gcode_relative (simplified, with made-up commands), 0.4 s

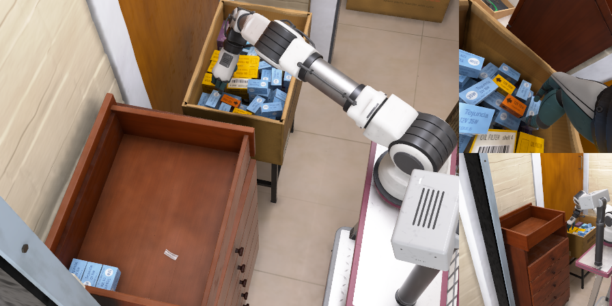R 861 -451 654, 17 -3 -99, 21 98 0, 23, tips 15 20 125, 15 73 125, 6 43 74, -10 40 66. Camera 468 647 2175, 18 -48 -86, -97 -25 -6

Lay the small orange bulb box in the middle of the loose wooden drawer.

G91 G1 X2.2 Y2.2 Z-31.8 A0.0 B0.0 C0.0 S22.6
